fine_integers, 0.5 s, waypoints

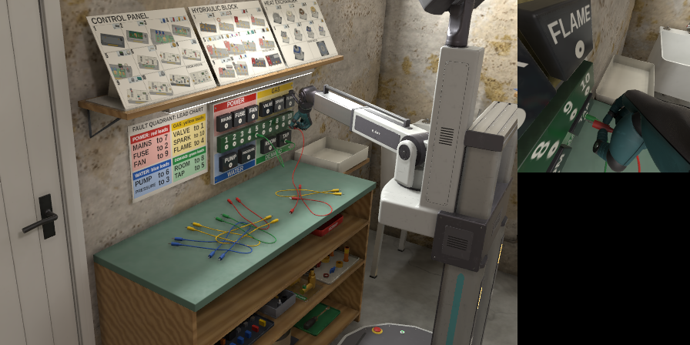R 788 -409 217, 48 27 -84, -8 -93 -35, 0, tips 17 36 105, 19 58 103, 7 32 70, -8 29 64, -18 31 57. Base. Camera -435 1900 1027, 48 -79 -37, -85 -53 2
78797,-40921,21729,-27234,2330,-6753,0,1748,3559,10476,1905,5774,10337,721,3238,6975,-766,2899,6382,-1754,3062,5704,0,0,0

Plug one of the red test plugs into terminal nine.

79871,-41015,21789,-27229,2362,-6792,0,1847,3759,10276,1905,5478,10137,722,3337,7484,-872,2997,6675,-1638,3058,6182,-6,-4,4
